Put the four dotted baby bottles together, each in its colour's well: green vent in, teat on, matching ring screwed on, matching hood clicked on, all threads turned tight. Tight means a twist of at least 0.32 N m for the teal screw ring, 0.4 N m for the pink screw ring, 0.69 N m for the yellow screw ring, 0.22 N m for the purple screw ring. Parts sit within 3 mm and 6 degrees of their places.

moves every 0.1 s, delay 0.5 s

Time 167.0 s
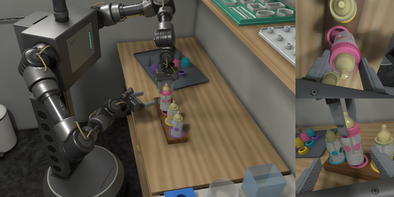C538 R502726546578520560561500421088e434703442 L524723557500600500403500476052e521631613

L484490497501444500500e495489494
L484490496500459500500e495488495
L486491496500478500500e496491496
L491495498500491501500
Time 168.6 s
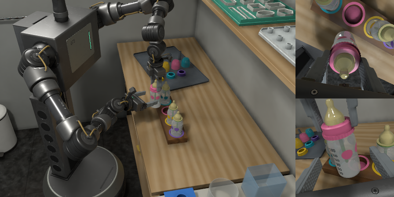C538 R506727549578520560561500421084e437704444 L511715553500600500553500415052e518624610

L500500500
R500500500500500499460
R500500500500500499460 L499500500500500500500
R499500500500500500460
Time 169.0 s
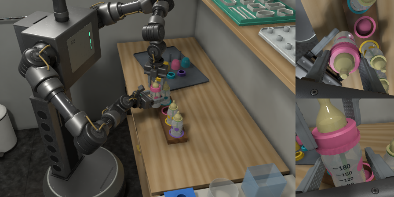C538 R515729556578520560561500421072e445705453 L511715553500600500597500474052e518624610

R499499500500500500460
R500499500500500500490
R500500500500500500490
R500500500500500500490 L500500500500503500500
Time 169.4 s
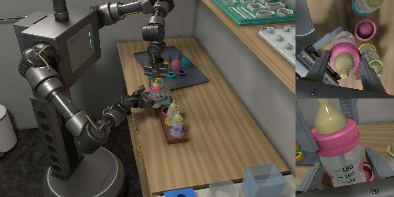C538 R515729556578520560561500421065e445705453 L511715553500600500598500480052e518624610

L500500500500521500500
L500500500500541500500e497492499
L500500500500553500500
L500500500500554500500
L500500500500555500500e496491497
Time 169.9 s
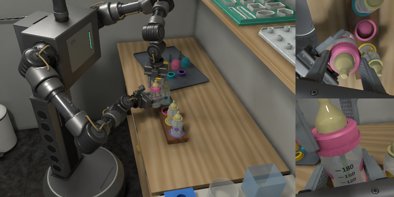C538 R515729557578520560561500421054e445705454 L511715553500600500598500479052e518624610

L500500500500556500500
R500499500 L500500500500556500500
L500500500500555500500
L500500500500556500500e494490496
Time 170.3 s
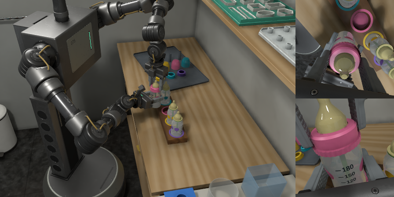C538 R515729557578520560561500421054e445705454 L511715553500600500574500432052e518622610

L500500500500555500500
L500500500500555500500
L499500499500555500500
L500500500500555500500e494491495
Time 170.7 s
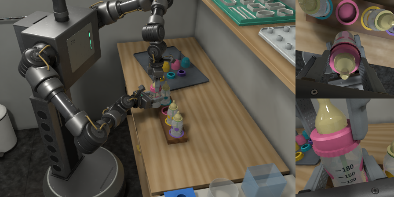C538 R515729557578520560561500421054e445705454 L511715553500600500507500400052e516619609

L499500500500555500500
L499500500500555500500
L499500500500555500500
L499500500500555500500e494491495
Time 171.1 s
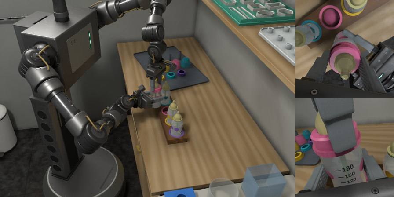C538 R515729557578520560561500421054e445705454 L511715553500600500436500423052e514616607

R500500500 L500501500500555500500
L499501500500556500500
L499500500500555500500e499499500
L499500500500548500500
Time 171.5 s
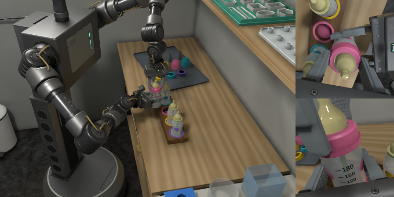C538 R515729556578520560561500421054e445706453 L511715553500600500400500497052e512612605

L500500501500538500500
L500500501500534500500
L499500501500532500500
L499500501500522500500
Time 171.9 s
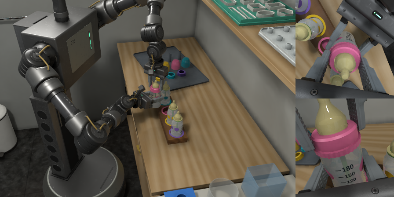C538 R515729556578520560561500421054e445705454 L511716553500600500420500559052e510609604

hold
hold
hold
R499499501500497500534
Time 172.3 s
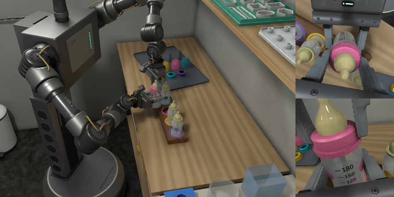C538 R516729556579520558559500419054e445706454 L511716553500600500460500591052e510609604

hold
hold
L500500500
L500500499500500500500
hold
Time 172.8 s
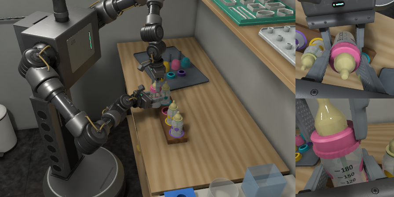C538 R516729556579520558559500419054e445707454 L511716553500600500471501596052e510608604

R492499494 L500499500500488500500
R479495485e486496483 L500499500500466500500
R466492476e475495473 L500500500500449500500
R459490472e467496470 L500500499500442500500
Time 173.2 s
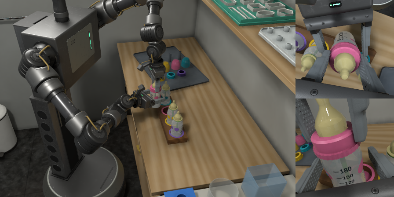C538 R515729557578520559560500420088e445706454 L511716553500600500473500596052e509608603

R457492474e463500472 L502499500500451500500
R457495481e463505479 L506498501500471500500
R463498488e467508486 L510500503500481500500
R472500493e474508492 L513504504500476500500
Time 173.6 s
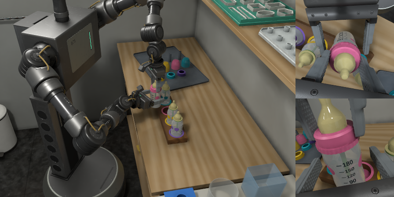C538 R512729554578520560561500421088e443705450 L511716553500600500455500589052e510609604

R483500496501500499500e484506495 L513507504500468500500
L513508504500465500500
R498500500 L512507503500464500500
R500500500 L511506503500463499500
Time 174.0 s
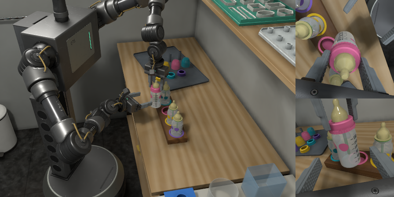C538 R496725543578520559561500421088e430705439 L512716553500600500411500545052e512612606

L510506503500464499500
L509507503500464500500
L510507503500463500500
L511507503500464500500e505511503
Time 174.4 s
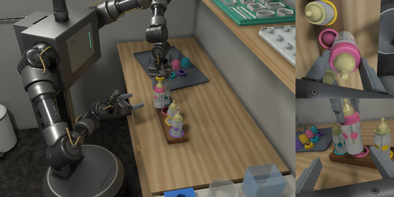C538 R488725541578519560561500421088e422707437 L517718555500600500400500508052e515616608

L512507503500464500500e504509503
L512508503500464500500
L512508503500470499500
L512509504500481499500
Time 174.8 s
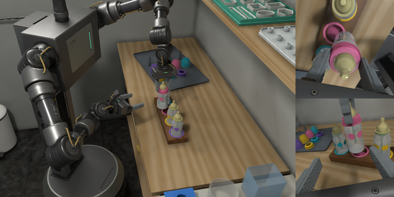C538 R488725541578519560561500421088e422707437 L521720556500600500409500459052e517621610

L510507503500492500500
hold
L501500500500499500500
L500499500
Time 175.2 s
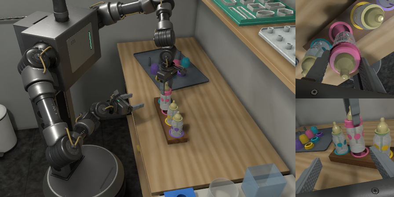C538 R488725541578519560561500421088e422707437 L525723557500600500440500420052e519625612

hold
hold
hold
hold
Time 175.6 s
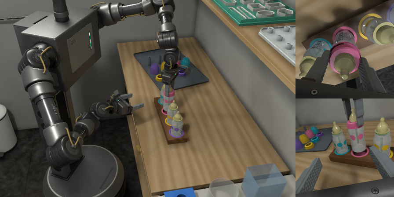C538 R488725541578519560561500421088e422707437 L529726558500600500455500411052e520628613

R499499501
hold
hold
hold
L500507500
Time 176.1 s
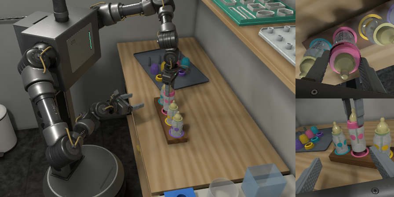C538 R488725541578519560561500421088e422707437 L529726558500600500455500411052e520628613

L500513500
L500517500
L501516500
L500516500
L500513500
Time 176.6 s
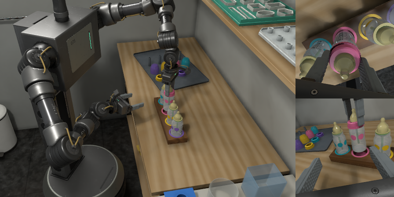C538 R488725541578519560561500421088e422707437 L529727558500600500455500411052e520629612

L499508500
L500503500500500500514
hold
hold
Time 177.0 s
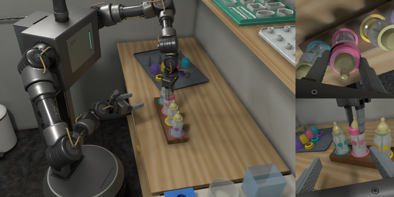C538 R488725541578519560561500421088e422707437 L529733558500600500455500411052e521633612

hold
hold
hold
L500488500
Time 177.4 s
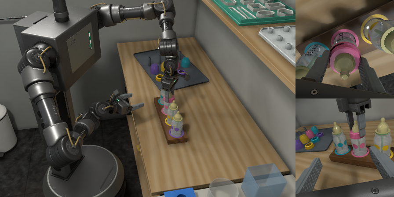C538 R488725541578519560561500421088e422707437 L529736558500600500455500411053e522635611

L500476500500500500508
L500462500
L499457502500499500500e493469507
L500461507500497500500e493471511
L502471514500494500500
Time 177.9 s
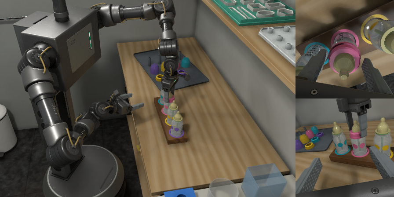C538 R488725541578519560561500421088e422707437 L529736558500600500455500411066e521635611

R500500500 L504485527500490501500
L506495539500487501500
L507504550500484500500
L508509555500481500500
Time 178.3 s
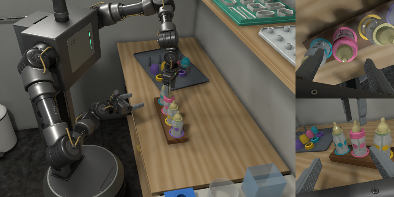C538 R488725541578519560561500421088e422707437 L529721559500600500456500410074e519624614

L508513556500479500500
L507515555500478500500e499511549
L507517555501478500500e496510548
L507517555501477500500e494512547
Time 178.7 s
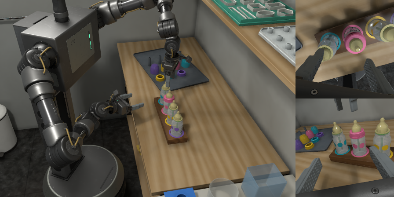C538 R488725541578519560561500421088e422707437 L530715568500600500467500406074e519621624

L508517555500477500500e491514547
L508517554500477500500
L507518554500477500500
L507519555501477500500
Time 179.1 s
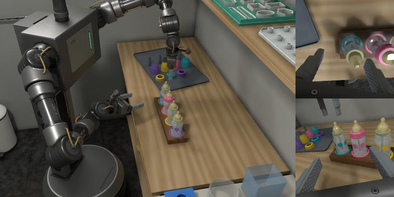C538 R488725541578519560561500421088e422707437 L533720590500600500494500400074e519625645

L508520554500478500500
L508521554500479500500e482525541
L507522554500480500500
L507522552501482500500
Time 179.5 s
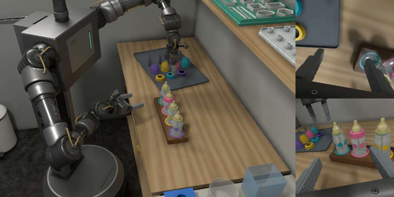C538 R488725541578519560561500421088e422707437 L535727612500600500526500403074e515631663

L506524545501484500500
L505525537501487499500e487520519
L503523523500491499500e492520511
L502518511500496500500e498512504
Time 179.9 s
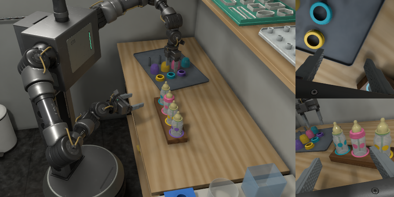C538 R488725541578519560561500421088e422707437 L537735634500600499554500416074e508639680

L501510503
L500504500
hold
hold
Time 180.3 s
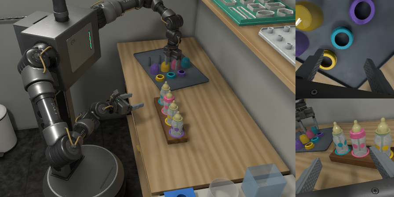C538 R488725541578519560561500421088e422707437 L539744652500600500572500430074e501647691

hold
L500509500
Re500501500 L500518499e502514498
L500526499
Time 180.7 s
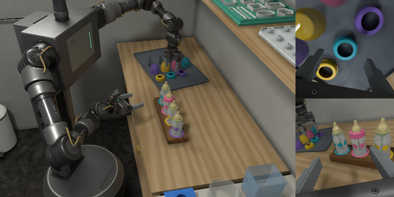C538 R488725541578519560561500421088e422707437 L539750655500600500574500433074e501650691

L500526499
L500522500
L500516500
L500508500
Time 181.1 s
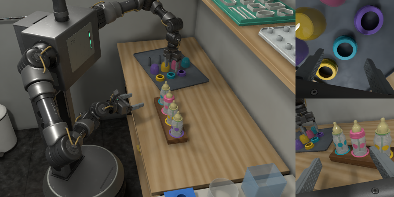C538 R488725541578519560561500421088e422707437 L539750655500600500574500433074e501651691

hold
hold
L500500500500500500470
hold
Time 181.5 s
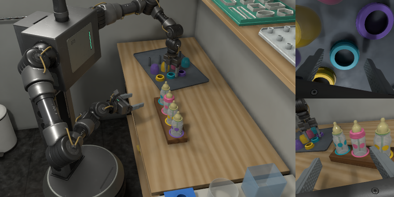C538 R488725541578519560561500421088e422707437 L539761655500600500574500433074e503658689

hold
hold
hold
hold
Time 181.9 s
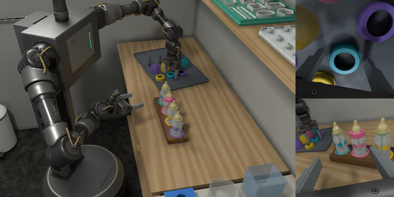C538 R488725541578519560561500421088e422707437 L539762655500600500574500433074e503658689

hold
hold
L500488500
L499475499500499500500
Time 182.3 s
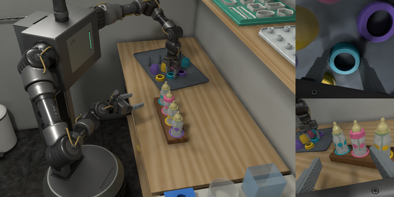C538 R488725541578519560561500421088e422707437 L539763655500600500574500433053e503658689

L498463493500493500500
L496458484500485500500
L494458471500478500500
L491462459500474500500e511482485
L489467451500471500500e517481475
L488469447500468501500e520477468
